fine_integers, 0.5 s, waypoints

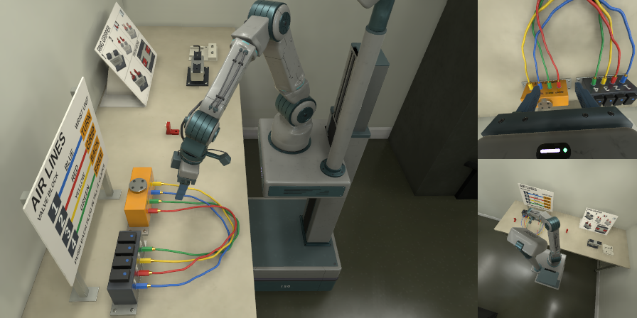R 431 360 168, 31 1 -95, -2 100 0, 70. Base. Camera 309 1049 976, -4 -70 -71, -100 2 4
43137,36045,16785,-327,28298,64,6974,0,0,0

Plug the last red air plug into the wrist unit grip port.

done
